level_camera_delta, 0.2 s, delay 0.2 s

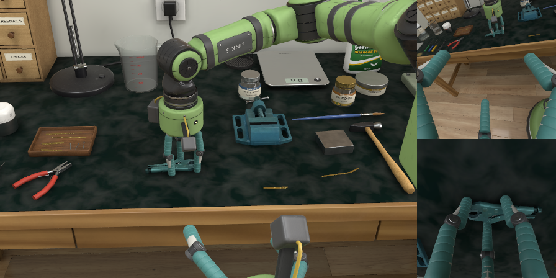R -53 589 790, 0 100 0, -73 0 -68, 46. L 18 400 364, -26 25 93, 93 -18 31, 102. Camera 601, 0 56 83, 100 0 0

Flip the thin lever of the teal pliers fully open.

R496454496496508502496 L500500500514487450460
